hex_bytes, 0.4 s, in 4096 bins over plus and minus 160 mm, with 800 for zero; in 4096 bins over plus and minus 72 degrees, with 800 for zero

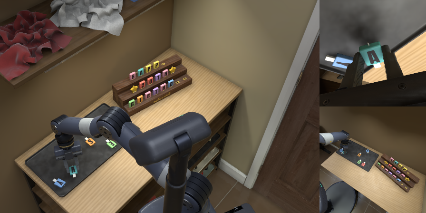R -330 1414 891, 13 93 -34, 95 -2 32, 31. Base. Camera 1461, 3 74 67, 100 -4 0

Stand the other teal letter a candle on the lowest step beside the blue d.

911B0468891374FBE7BF9800800800
